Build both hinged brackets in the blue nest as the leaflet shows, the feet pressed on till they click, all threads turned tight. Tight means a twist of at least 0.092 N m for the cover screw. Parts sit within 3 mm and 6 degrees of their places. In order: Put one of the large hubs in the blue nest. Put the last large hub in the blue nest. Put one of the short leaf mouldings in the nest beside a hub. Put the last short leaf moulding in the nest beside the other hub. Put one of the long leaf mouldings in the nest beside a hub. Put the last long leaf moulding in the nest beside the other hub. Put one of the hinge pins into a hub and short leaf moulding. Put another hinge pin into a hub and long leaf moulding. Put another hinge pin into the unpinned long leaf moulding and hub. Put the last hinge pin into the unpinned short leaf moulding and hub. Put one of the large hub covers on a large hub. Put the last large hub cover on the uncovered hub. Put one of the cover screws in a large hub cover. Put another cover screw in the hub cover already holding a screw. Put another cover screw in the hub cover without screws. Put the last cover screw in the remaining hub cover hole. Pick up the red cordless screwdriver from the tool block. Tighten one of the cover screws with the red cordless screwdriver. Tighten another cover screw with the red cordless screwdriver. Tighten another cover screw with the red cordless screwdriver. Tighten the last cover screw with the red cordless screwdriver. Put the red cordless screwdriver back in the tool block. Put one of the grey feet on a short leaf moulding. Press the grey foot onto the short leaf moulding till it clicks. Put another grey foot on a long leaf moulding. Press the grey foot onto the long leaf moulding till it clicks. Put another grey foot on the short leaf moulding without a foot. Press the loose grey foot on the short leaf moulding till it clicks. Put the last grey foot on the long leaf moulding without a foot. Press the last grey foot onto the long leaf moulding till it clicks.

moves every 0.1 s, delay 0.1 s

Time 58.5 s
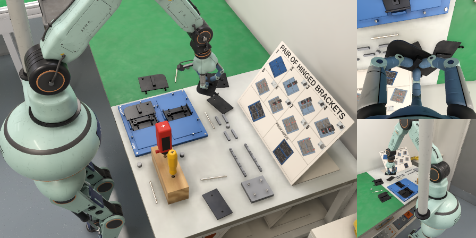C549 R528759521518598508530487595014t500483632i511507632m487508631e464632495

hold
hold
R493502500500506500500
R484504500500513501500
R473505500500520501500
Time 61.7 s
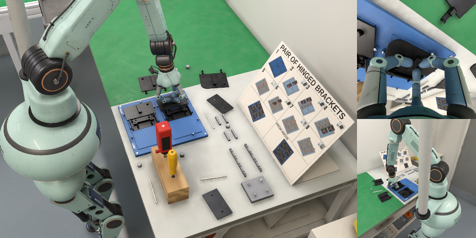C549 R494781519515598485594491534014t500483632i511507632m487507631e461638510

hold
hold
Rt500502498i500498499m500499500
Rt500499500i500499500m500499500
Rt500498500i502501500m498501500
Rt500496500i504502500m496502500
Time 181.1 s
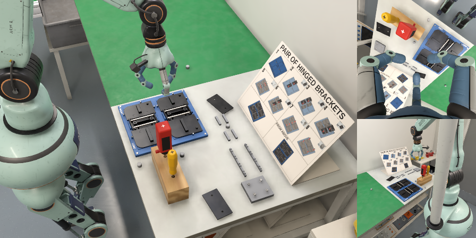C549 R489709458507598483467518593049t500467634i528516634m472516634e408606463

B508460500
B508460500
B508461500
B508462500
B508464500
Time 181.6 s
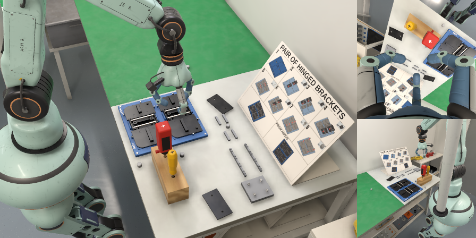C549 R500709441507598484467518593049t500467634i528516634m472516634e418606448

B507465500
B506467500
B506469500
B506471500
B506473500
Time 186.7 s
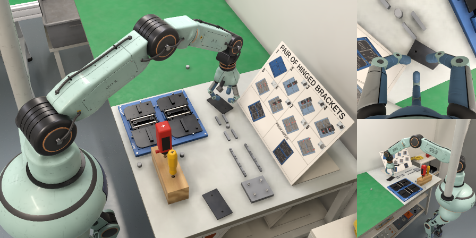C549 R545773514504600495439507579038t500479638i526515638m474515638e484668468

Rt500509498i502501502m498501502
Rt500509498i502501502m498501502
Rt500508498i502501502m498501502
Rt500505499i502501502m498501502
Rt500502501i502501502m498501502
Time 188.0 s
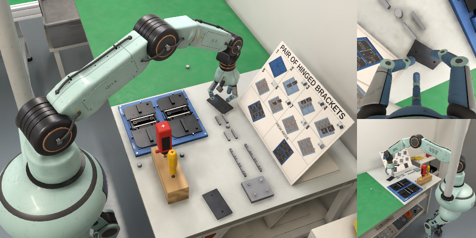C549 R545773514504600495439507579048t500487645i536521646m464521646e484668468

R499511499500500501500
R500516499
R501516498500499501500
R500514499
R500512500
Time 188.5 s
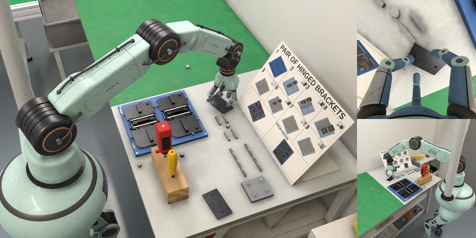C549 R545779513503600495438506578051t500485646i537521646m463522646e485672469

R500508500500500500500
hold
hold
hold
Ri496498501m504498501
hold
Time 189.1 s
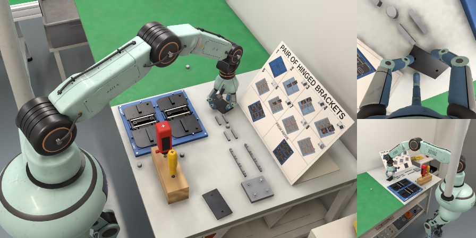C549 R545782513502600495438506578050t500485646i536521646m463521646e485674469

Ri496498501m504497501
Ri495497501m505497501
Ri495497500m505497500
Ri495497500m505497500
Ri494497500m506496500
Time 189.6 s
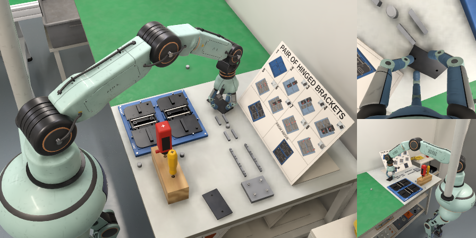C549 R545782513502600495438506578041t500485646i531517648m469518648e485674469

hold
Rm506498499
hold
Ri494499499
hold
R500500500
R500495500
R500488500
R500480500
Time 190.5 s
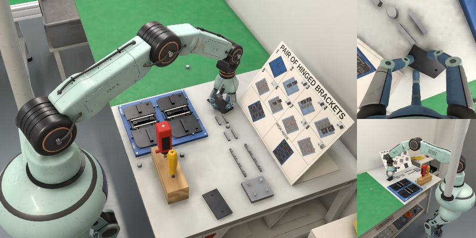C549 R545780513502600495438506578040t500485646i531516648m470516648e485672469

R498476499
R486475496
R473476493500498501500
R466484491500486501500
R463493490500473501500
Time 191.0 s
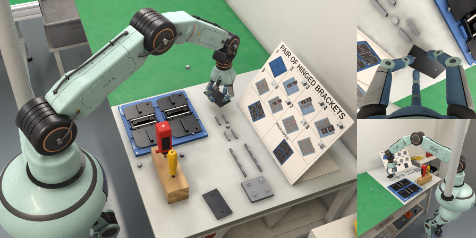C549 R539769512503600495437506578040t500485646i531516648m470516648e481660467

R454498488501469501500
R446499486501470500500
R441500484500470500500
R438500483500469500500
R439500483500468500500
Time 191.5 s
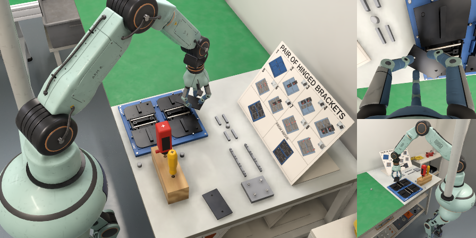C549 R510767504505600498404506528040t500485646i531516648m470516648e466637463

R442500484500467500500
R448501486500466500500
R455501488500467500500
R461501489500478500500
R467501491499491500500
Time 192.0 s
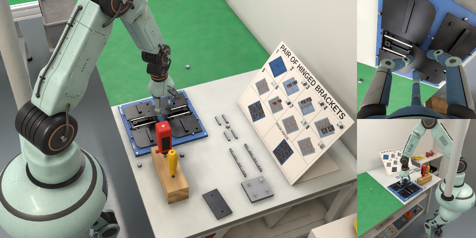C549 R484767497507600502404507473040t500485646i531516648m470516648e456628461

R478503494
R487505497
R494504498
hold
R500500500
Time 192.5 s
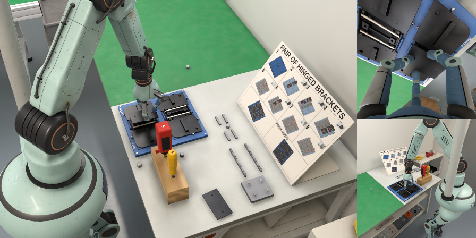C549 R473769494507600502406507465040t500485646i531516648m470516648e451626462

hold
hold
hold
hold
R499506500501500499500
R498511501502499498500
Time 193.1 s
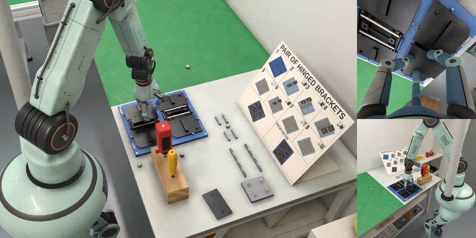C549 R473769494507600502406507466040t500485646i531516648m470516648e451626462

R498511501501499498500
R498509500
R499508500
R500507500
hold
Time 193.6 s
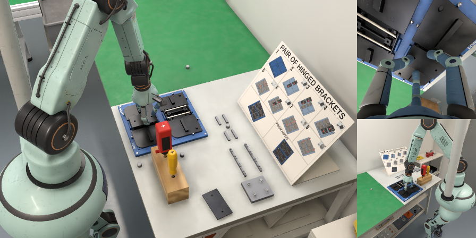C549 R472774495509600503407509465040t500485646i531516648m470516648e453629465

hold
hold
Ri506504500m494504500
hold
Ri507504500m493504500
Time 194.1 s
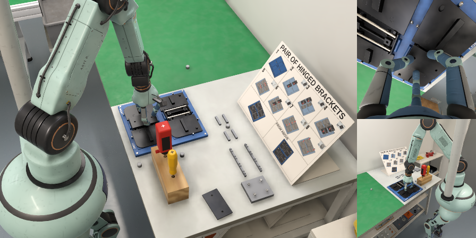C549 R472775495509600504407510465045t500485646i534519648m467518648e453630466

Ri505503499m495503499
Ri502502499
Ri501501499m499501499
hold
Ri500500499
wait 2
R500493500
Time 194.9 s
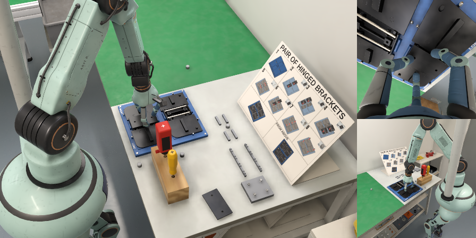C549 R472775495509600503407510465051t500485646i537521647m463521647e453630466

R500485500
R499477500
R499472500
R500464500
R500456500
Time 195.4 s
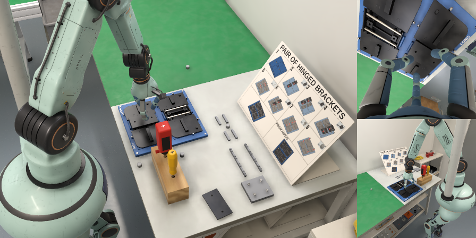C549 R472764495509600504407510465051t500485646i537521647m463521647e449624460

R500452500
R500452499
R504451498
R511454494500502501500
R525464485500510501500
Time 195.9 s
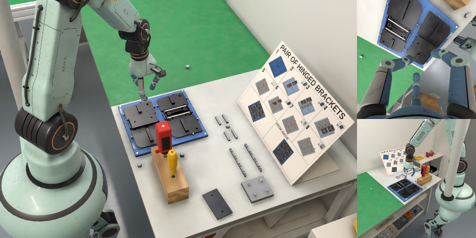C549 R473737494509599504407510465051t500485646i537521647m463521647e438611443

R540474476500518501500
R550486468500523502500
R553496462499524502500
R552500456499524501500
R548501451499523500500
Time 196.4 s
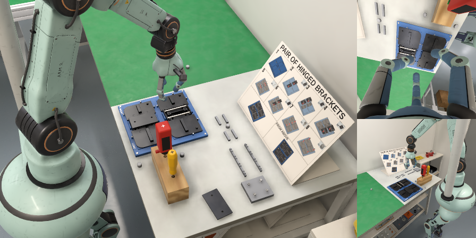C549 R496728478507600502400507500051t500485646i537521647m463521647e440609433

R544501448499523500500
R540501446499522500500
R538501444499522500500
R535501442499523500500
R533501440498524500500
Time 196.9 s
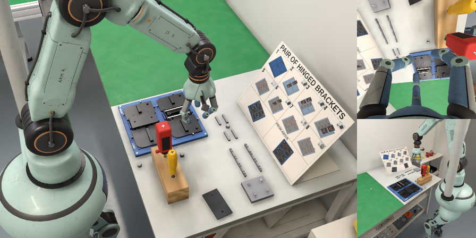C549 R520728446505600499411505545051t500485646i537521647m463521647e451611425

R530501438498524499500
R525501438498525499500
R520503436498526500500
R514510440498526500500
R508519447498525499500
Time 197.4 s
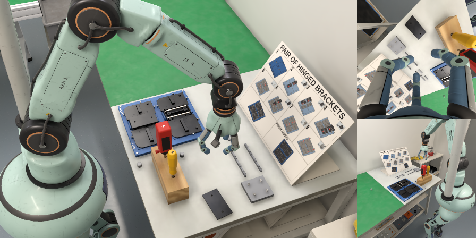C549 R532729412503600496441505580051t500485646i537521647m463521647e459615416

R505530462498517499500
R503539478498508499500
R501545490
R500546495
R500546498500500500500
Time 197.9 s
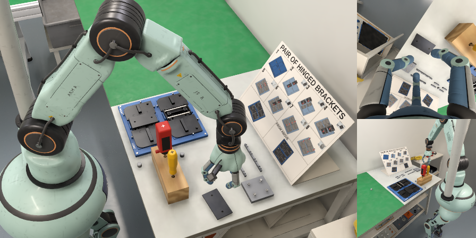C549 R533747401503600494455507589051t500485646i537521647m463521647e469621412

R500545500
R500542500
R500537500
R500527500
R500517500
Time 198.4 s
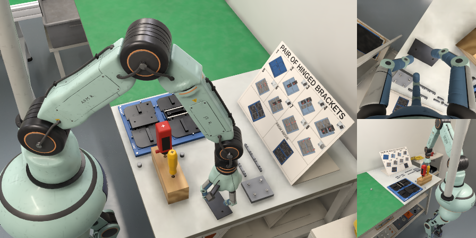C549 R533769400502600494455506589051t500485646i537521647m463521647e482633410

R500508500
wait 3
R500500500
hold
hold
R500507499
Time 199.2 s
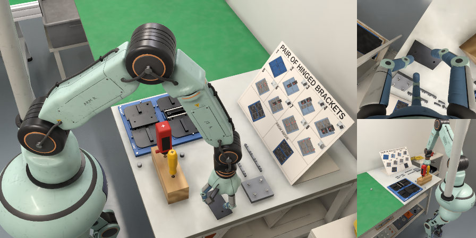C549 R533773400503600494455507589051t500485646i537521647m463521647e485636410

R500514498500500501500
R501516498
R501515498500500501500
R500512499
R499510500
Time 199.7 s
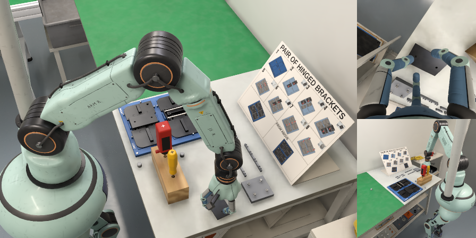C549 R533780399501600494455506589051t500485646i537521647m463521647e489642409

R500506500
R500502500
hold
hold
Ri494497500m506497500
Ri495498501m505498501
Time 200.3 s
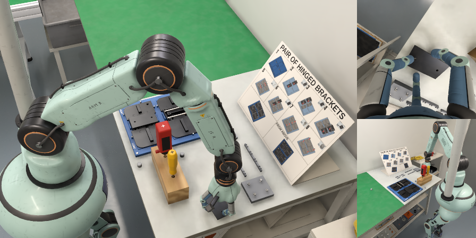C549 R533781399501600494455506589050t500485646i537521647m463521647e490643409

Ri495498501m505498501
Ri495497500m505497500
Ri495497500m506496500
Ri494497500m506496500
Ri495497500m506497499
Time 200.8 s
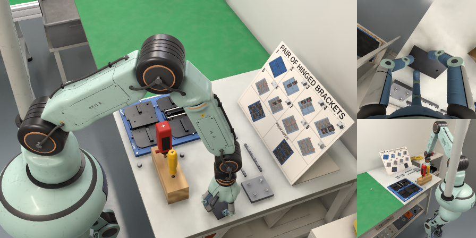C549 R533781399502600494455506589041t500485646i531517648m470516648e490642409

Ri494497500m507497499
Ri493498499m507498499
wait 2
R500495500
R500488500
R500480500
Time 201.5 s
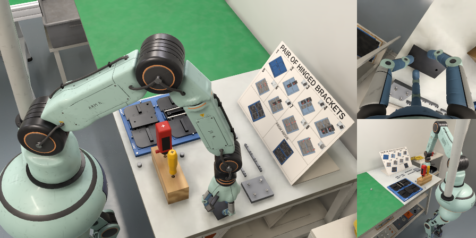C549 R533780399502600494455506589040t500485646i531516648m470515648e489641410

R500474503500499500500
R503474516500495500500
R506477532500489501500
R509486548501483501500
R509494559501478501500
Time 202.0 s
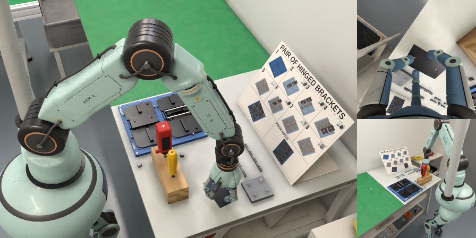C549 R534768406502600494448506585040t500485646i531516648m470515648e483634414

R504499563501476501500
R500500565501476500500
R494500564501478500500
R490500565502478500500
R486500564502478500500
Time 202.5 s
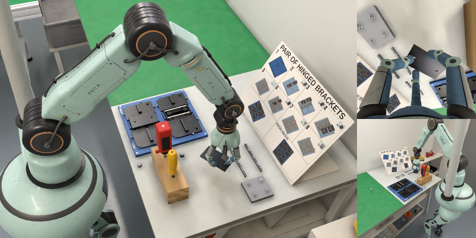C549 R536767440503600496417505556040t500485646i531516648m470515648e482635431

R483500563501478500500
R480500562501477499500
R478500561501477499500
R473500560501477500500
R470500557501477500500
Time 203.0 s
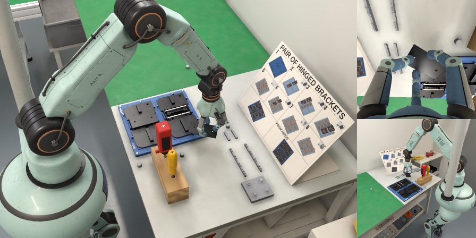C549 R527767474505600498402505517040t500485646i531516648m470515648e476636448

R466500552501476499500
R465500545501477499500
R468500537501479500500
R474501529501483500500
R483504519501490500500
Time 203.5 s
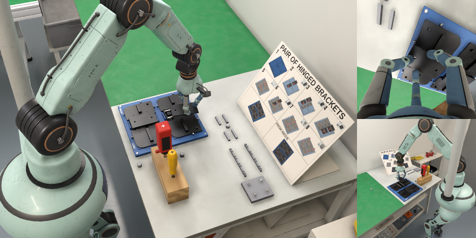C549 R508767503506600501404507471040t500485646i531516648m470515648e465636462

R491505509
R497503504
R499501501
hold
hold
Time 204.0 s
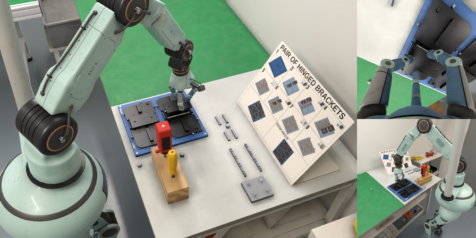C549 R504768507506600502406507466040t500485646i531516648m470515648e465637464

hold
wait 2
R500506499501499499500
R499512498501499497500
R499512499
R499510500
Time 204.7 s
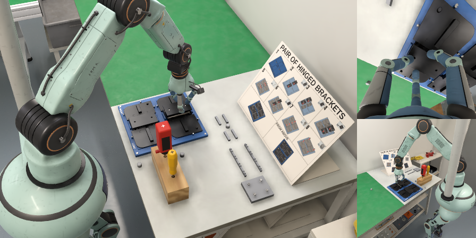C549 R504772506509600503407509465040t500485646i531516648m470515648e465638465

R500508500
R500507499
hold
R500502500
hold
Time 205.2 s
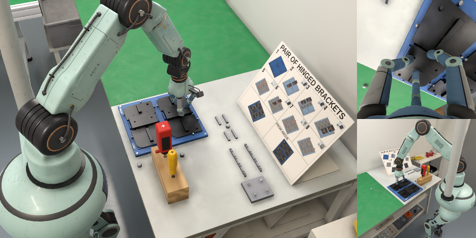C549 R504775506509600503407510465040t500485646i531516648m470515648e466640466

R500500500
Ri506504500m494504500
hold
Ri507504500m493504500
Ri505503499m495503499
Ri502502499m497503499
Ri500501499
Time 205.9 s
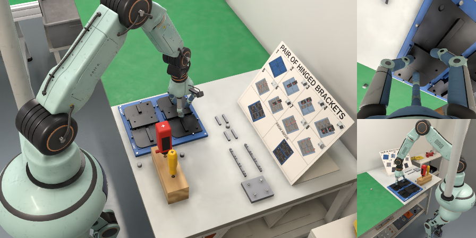C549 R504775506509600503407510465050t500485646i538521648m464520648e466640466

hold
Ri500500499m500501499
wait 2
R500493500t500486497i491495486m509495486
R501485499t500485491
R505480493t500486486i491495488m508495488
R510480486500501500500t500494490i491495496m509495496
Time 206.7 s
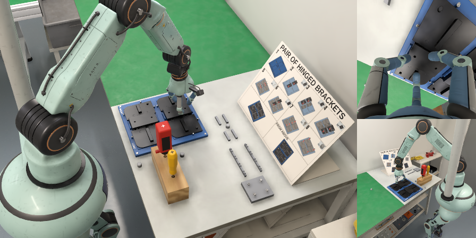C549 R504771506509600504407510465046t500473641i528516635m472516635e465637463

R516486479501508500500t500501495i491495499m509494499
R521493474501517501500t500504499i489494500m511494500
R524498469501525502500t500507499i495498500m505497500
R527500465502531503500t500507500i496498500m505498500
R533500457502535503500t500506500
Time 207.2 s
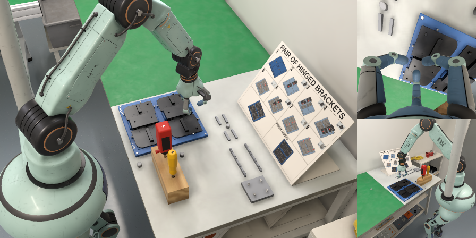C549 R515766492508600503401508494027t500475633i517510633m483510633e470634454

R538500450501536502500t500504500m502499500
R541500447501536502500t500504500i499499500
R541500447501536502500t500501499i497498499m502498499
R541500447501536502500t500501499i496498498m503498498
R540500447501536502500t500502500i500500499m499500500
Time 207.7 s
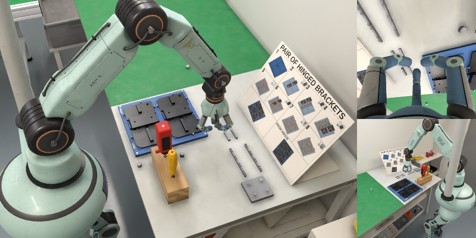C549 R535766464505600502419503558019t500481633i514508633m486508633e481637439

R540500448500535502500i501501500m499501500
R540500448500535502500i502501501m498501501
R537500453500535501500
R532500458499535501500
R527501465499536502500
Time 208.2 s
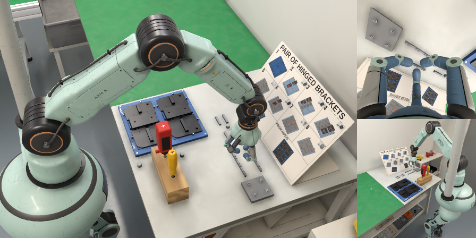C549 R554766439502600502466499594018t500483633i515509632m485509632e489644428

R524502469499535501500
R524504470499524501500
R524507469499513500500
R520516474
R513522483500501499500
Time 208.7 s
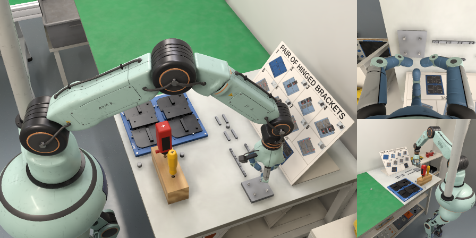C549 R569768420500600500517500599019t500483633i515509632m485509633e498657418

R507522492
R502515498
R500508500
hold
hold
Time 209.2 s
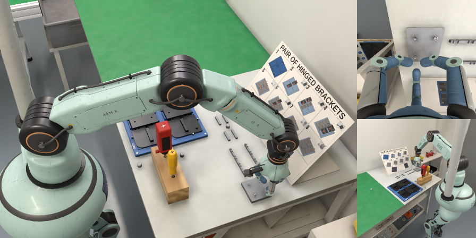C549 R572776416500600500517500598019t500483633i515509632m485509633e501663416

hold
R500500500
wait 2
R500506499
R499512498
R499514497500501501500
R499512498
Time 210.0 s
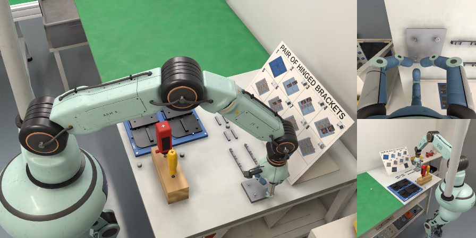C549 R571780416500600500517500598019t500483633i515509632m485509633e502665416

R500510499500500500500
R500509500
hold
hold
R500501500t500499500
